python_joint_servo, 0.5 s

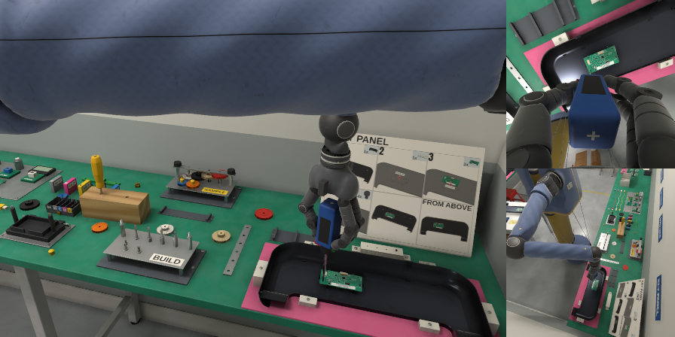R joints 112 77 -128 109 -74 -2 -130, 590 -613 157, 0 -3 -100, -34 -94 3, 35, tips 0 -28 176, 15 30 178, -15 30 177. Torso joints 801. Base. Camera -143 -681 680, 84 29 -45, 33 -94 2
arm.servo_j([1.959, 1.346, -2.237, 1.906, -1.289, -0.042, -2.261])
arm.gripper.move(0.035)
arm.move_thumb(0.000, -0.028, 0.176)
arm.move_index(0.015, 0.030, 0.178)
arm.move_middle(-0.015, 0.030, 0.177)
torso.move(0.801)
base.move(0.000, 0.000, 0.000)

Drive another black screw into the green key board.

arm.servo_j([1.947, 1.345, -2.242, 1.903, -1.274, -0.048, -2.255])
arm.gripper.move(0.021)
arm.move_thumb(0.000, -0.001, 0.165)
arm.move_index(0.015, 0.007, 0.171)
arm.move_middle(-0.015, 0.008, 0.171)
